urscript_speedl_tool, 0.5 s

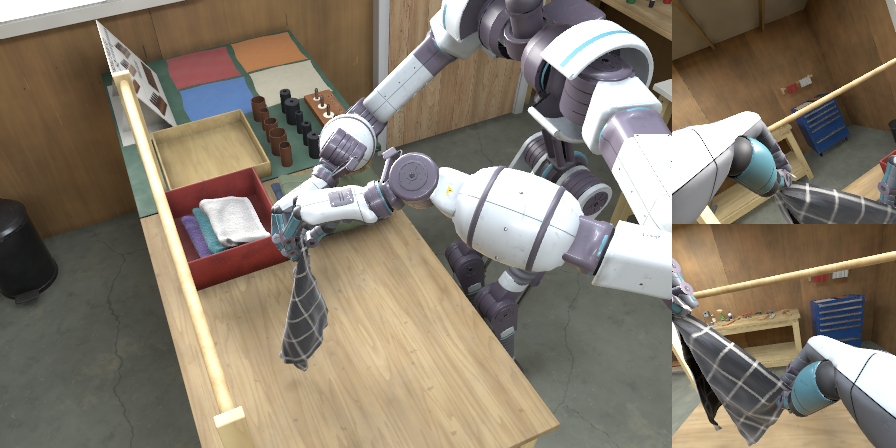R -126 963 883, 0 72 -69, -98 -15 -16, 0, tips 19 52 153, 30 64 154, 5 63 155. L -101 787 745, -47 88 2, 86 46 22, 0, tips 18 -48 154, 26 -64 155, 5 -60 154. Base. Camera 1221, -3 71 71, 100 4 0

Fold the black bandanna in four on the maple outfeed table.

speedl(in_tool([-0.023, 0.056, -0.048, -0.02, -0.36, -0.17]), a=5) # right
rq_move(255) # right
set_thumb([0.000, 0.000, 0.000]) # right
set_index([0.000, 0.000, 0.000]) # right
set_middle([0.000, 0.000, 0.000]) # right
speedl(in_tool([-0.027, 0.001, 0.050, -0.05, 0.09, -0.11]), a=5) # left
rq_move(255) # left
set_thumb([0.000, 0.000, 0.000]) # left
set_index([0.000, 0.000, 0.000]) # left
set_middle([0.000, 0.000, 0.000]) # left
set_base([0.000, 0.000, 0.000])
